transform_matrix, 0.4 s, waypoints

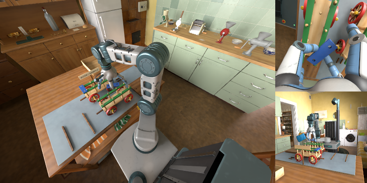R 463 -42 990, 1 -3 -100, 90 -44 2, 29, tips 0 -24 157, 97 0 155, 0 24 157, -97 0 155. Base. Camera -3 114 1490, 47 -40 -79, -65 -76 0
matrix: 0.440 0.898 0.015 0.463 0.898 -0.440 -0.026 -0.042 -0.016 0.024 -1.000 0.990; gripper: 0.029; thumb: 0.000 -0.024 0.157; index: 0.097 0.000 0.155; middle: 0.000 0.024 0.157; ring: -0.097 0.000 0.155
base: 0.000 0.000 0.000

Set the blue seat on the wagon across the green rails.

matrix: 0.786 0.618 0.009 0.423 0.618 -0.786 -0.025 0.017 -0.008 0.025 -1.000 0.989; gripper: 0.014; thumb: 0.000 -0.014 0.153; middle: 0.000 0.009 0.150
